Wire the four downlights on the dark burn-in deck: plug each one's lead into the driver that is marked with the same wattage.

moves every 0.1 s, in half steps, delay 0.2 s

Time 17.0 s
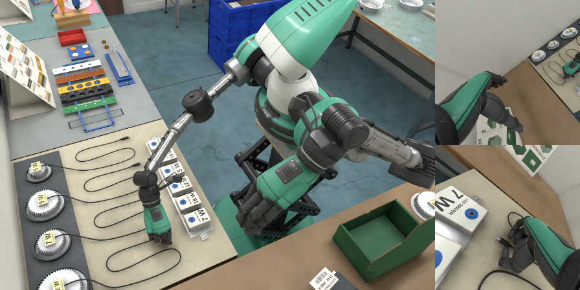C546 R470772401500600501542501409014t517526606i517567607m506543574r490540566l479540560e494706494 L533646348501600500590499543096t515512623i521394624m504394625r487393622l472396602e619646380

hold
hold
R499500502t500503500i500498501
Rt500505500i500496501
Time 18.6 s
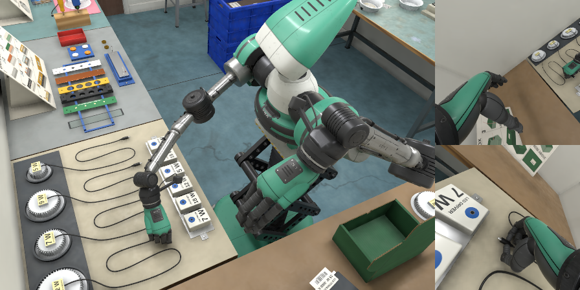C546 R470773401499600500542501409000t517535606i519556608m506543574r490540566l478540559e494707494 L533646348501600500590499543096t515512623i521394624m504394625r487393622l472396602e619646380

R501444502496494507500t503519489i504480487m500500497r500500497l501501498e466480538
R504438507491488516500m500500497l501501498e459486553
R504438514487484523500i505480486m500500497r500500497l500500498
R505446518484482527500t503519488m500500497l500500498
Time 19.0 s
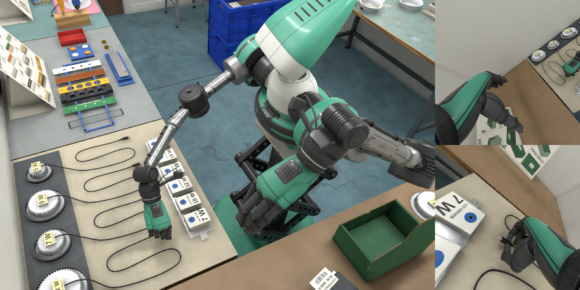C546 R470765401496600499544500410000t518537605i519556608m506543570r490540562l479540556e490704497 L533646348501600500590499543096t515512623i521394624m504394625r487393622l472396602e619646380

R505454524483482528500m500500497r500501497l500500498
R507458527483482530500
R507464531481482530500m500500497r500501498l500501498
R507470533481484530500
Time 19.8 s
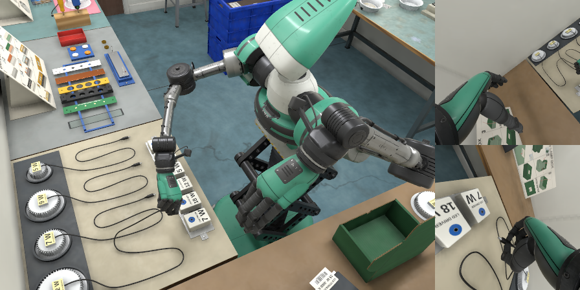C546 R470748411461586468563500423000t518537605i519556608m506544563r490542557l478542551e477700525 L533646348501600500590499543096t515512623i521394624m504394625r487393622l472396602e619646380

R508490544477496529500
R508490544477500529500
R510496545477504529500
R508494542476506531500
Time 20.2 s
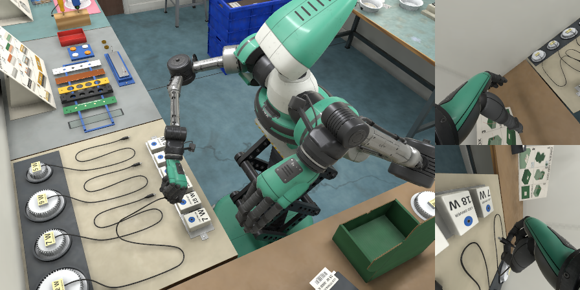C546 R471744419446570453566500425000t518537605i519556608m506544563r490542556l478542551e476701541 L533646348501600500590499543096t515512623i521394624m504394625r487393622l472396602e620646380

R507496542476510531500
R507496542478512531500
R507494542478514531500
R507494542480516532500
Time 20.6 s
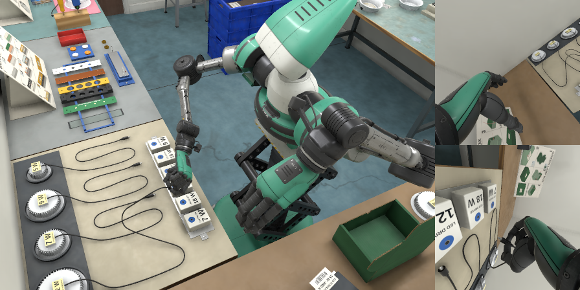C546 R472743428432550446562500421000t518537605i519556608m506544563r490542556l478542551e481710555 L533646348501600500590499543096t515512623i521394624m504394625r487393622l472396602e620646380

R507496542482518532500
R506494543482520532500
R505494545485522531500
R505494545485522531500
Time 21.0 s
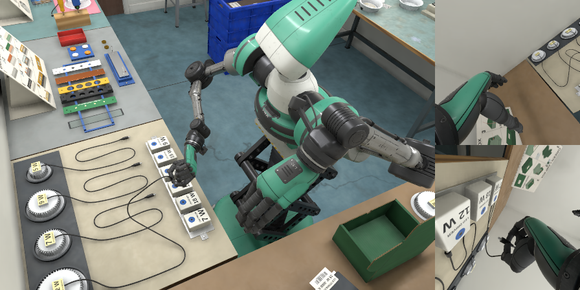C546 R473741436418527449553500415000t518537605i519556608m506544563r490542556l478542551e492723565 L533646348501600500590499543096t515512623i521394624m504394625r487393622l472396602e620646380

R505492545487520530500
R507494542491518524500
R502496528495512515500
hold
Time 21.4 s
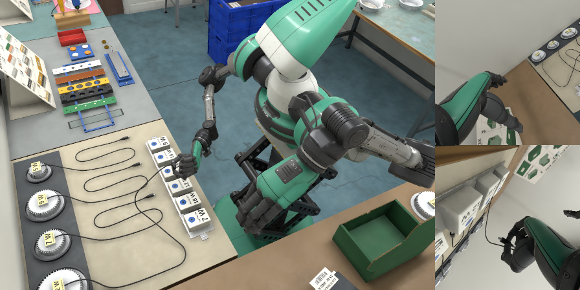C546 R473738446409505459541500409000t518537605i519556608m506544563r490542556l478542551e506733572 L533646348501600500590499543096t515512623i521394624m504394625r487393622l472396602e620646380

hold
R498500499499500502500
R500500500t503519489i505480484r500501500
hold
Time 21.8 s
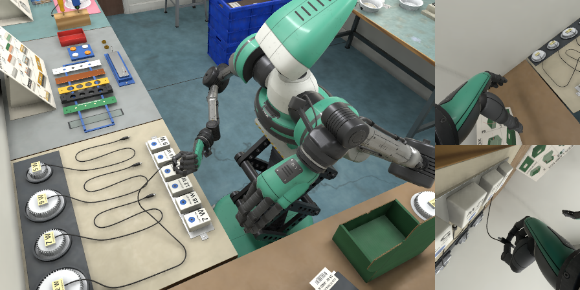C546 R473738449407501463537500407000t518537605i519556608m506544563r490542556l478542551e510735574 L533646348501600500590499543096t515512623i521394624m504394625r487393622l472396602e620646380

hold
R498518491499500498500
R498538485497500497500
R498550485495500496500
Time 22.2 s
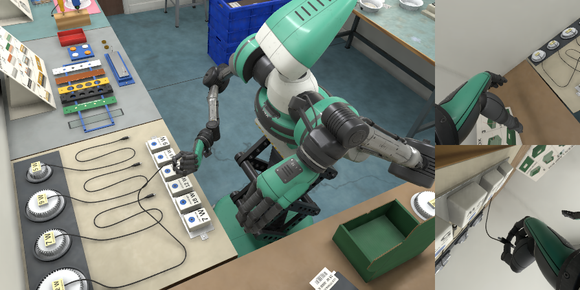C546 R473738449407500463537500407000t518537605i519556608m506544563r490543556l478542551e511735574 L533646348501600500590499543096t515512623i521394624m504394625r487393622l472396602e620646380

R500552492497500497500
R501546496
R500536500
R500520500
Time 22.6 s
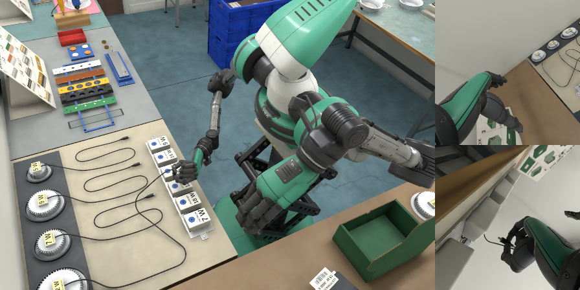C546 R473748446407501463537497407000t518537605i519556608m506544563r490543556l478542551e516740571 L533646348501600500590499543096t515512623i521394624m504394625r487393622l472396602e620646380

hold
hold
hold
hold
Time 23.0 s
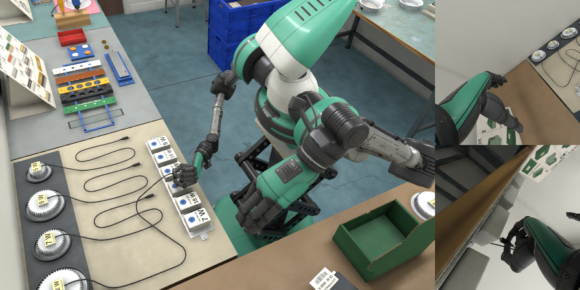C546 R473752446407501463537497407000t518537605i519556608m506544563r490543556l478542551e519742570 L533646348501600500590499543096t515512623i521394624m504394625r487393622l472396602e620646380

hold
hold
R500498500
hold
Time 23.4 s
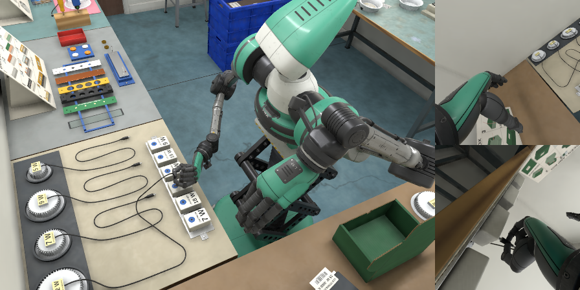C546 R473752446407501463537497407000t518537605i519556608m506544563r490543556l478542551e519742570 L533646348501600500590499543096t515512623i521394624m504394625r487393622l472396602e620646380

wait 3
R500508500e498502499
R502518501e502504499
R500522500t503518490i505480483
R500518500
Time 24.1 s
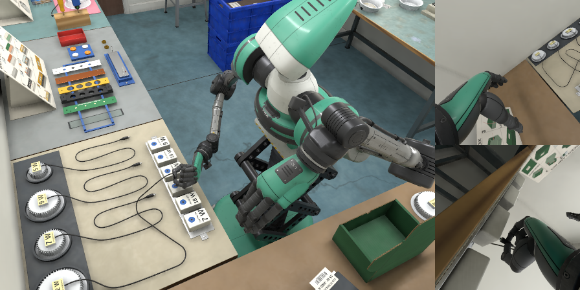C546 R473752446407501463537497407000t518537605i519556608m506544563r490543556l478542551e519742570 L533646348501600500590499543096t515512623i521394624m504394625r487393622l472396602e619646380

R499514502
R499514502
R497514503
R497516503
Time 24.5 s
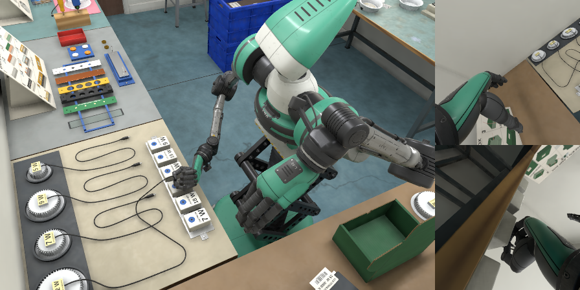C546 R473756446407501463537497407000t518536605i519556608m506544563r490543556l478542551e520743570 L533646348501600500590499543096t515512623i521394624m504394625r487393622l472396602e619646380

R497518503
R495520503
R494518505
R496516505
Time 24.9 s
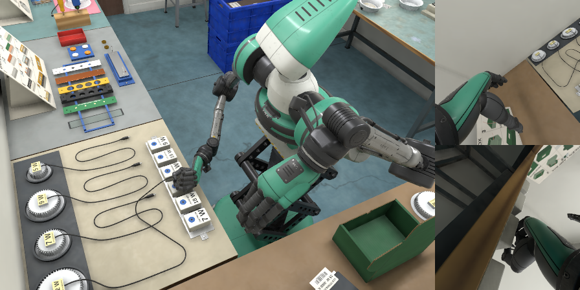C546 R472757446407501463537497407000t516537605i519556608m506544563r490543556l478542551e521744570 L533646348501600500590499543096t515512623i521394624m504394625r487393622l472396602e619646380

hold
hold
hold
R499504502
R500500500
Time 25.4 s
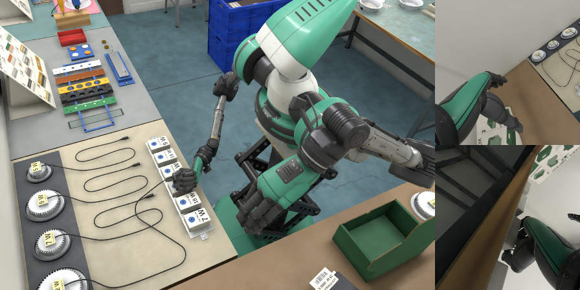C546 R472758446407501463537497407000t517537605i519556608m506544563r490543556l478542551e521744570 L533646348501600500590499543096t515512623i521394624m504394625r487393622l472396602e619646380

R502498501
R502496501500500500500
hold
hold
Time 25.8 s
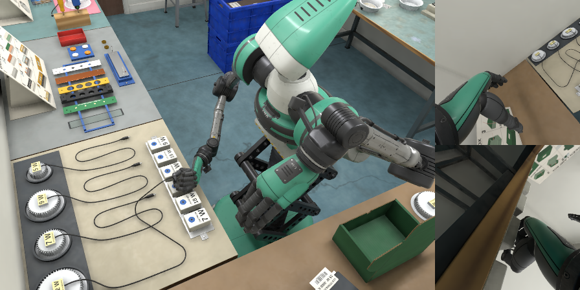C546 R472758446407502463537497407000t517536605i519556608m506544563r490543556l478542551e521744570 L533646348501600500590499543096t515512623i521394624m504394625r487393622l472396602e619646380

R500500500t503514493i504484488
Rt501505498i501494497
Rt500499500i500501500
R500498500t500499500
R502498501t500498500i500502499
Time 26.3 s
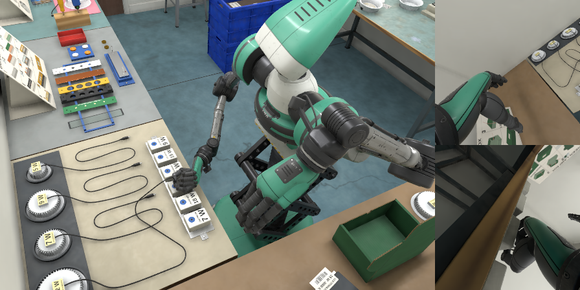C546 R472758446407502463537497407000t518536606i519556608m506544563r490543556l478542551e521744570 L533646348501600500590499543096t515512623i521394624m504394625r487393622l472396602e619646380

R506496502t500497501i500502499
R523490507503500503500t499494500i499507500m500500502r500499501l500499501
R538480513505500506500t499492500i499509500m500499506r500500503l500498504
R541452516t500495500m500498507r500498506l500499503
